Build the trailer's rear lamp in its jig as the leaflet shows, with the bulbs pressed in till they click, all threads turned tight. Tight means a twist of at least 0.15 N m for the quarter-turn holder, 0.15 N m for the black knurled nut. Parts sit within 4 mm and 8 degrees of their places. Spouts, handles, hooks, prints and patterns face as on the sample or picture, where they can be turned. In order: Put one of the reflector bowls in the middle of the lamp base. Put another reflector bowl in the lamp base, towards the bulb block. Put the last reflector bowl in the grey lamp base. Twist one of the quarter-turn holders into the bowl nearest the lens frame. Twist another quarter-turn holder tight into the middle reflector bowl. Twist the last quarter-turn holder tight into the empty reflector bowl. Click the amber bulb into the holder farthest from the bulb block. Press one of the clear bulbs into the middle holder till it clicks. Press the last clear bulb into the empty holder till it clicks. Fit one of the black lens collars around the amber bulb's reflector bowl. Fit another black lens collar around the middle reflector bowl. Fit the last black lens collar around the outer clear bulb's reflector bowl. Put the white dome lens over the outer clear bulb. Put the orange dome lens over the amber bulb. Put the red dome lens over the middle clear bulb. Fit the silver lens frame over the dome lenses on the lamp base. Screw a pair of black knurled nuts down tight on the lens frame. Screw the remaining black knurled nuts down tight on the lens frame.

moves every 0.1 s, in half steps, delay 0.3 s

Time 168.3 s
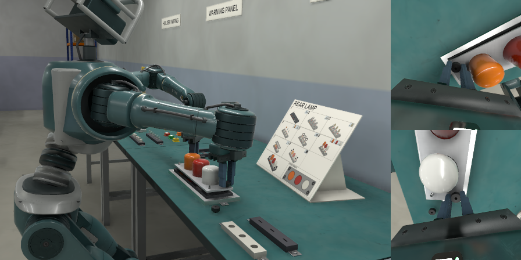C511 R526593524500600500577500563021e522537449 L501594585500600500468500405021e459522645

hold
R500498500 L500498500
R500488500 L500482500
R500476500 L500462500e496472498
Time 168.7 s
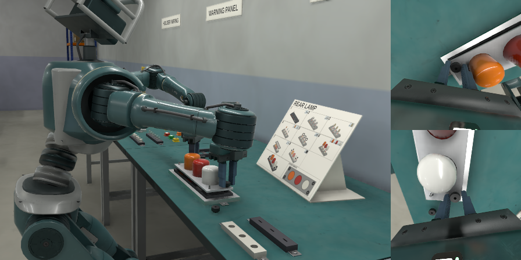C511 R526593524501600500579499561027e522537449 L501594586500600500467500406027e459522645

R497464500e502478499 L500448500e493466501
R500456500500496500500 L500442503500494500510
R500456500500478500500 L503450513500468500500
R499462498500458500510 L505464529500438500500
